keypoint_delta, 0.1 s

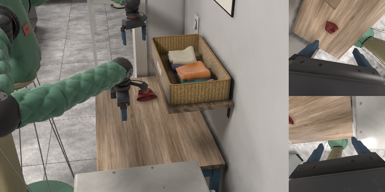R -110 779 1193, -3 97 25, 12 25 -96, 90. L -77 731 1784, 2 100 -8, -84 -2 -54, 110. Base. Camera 1871, -2 52 86, 100 3 0

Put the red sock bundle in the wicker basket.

R500500500 L503541502491502516506499488 B500500500
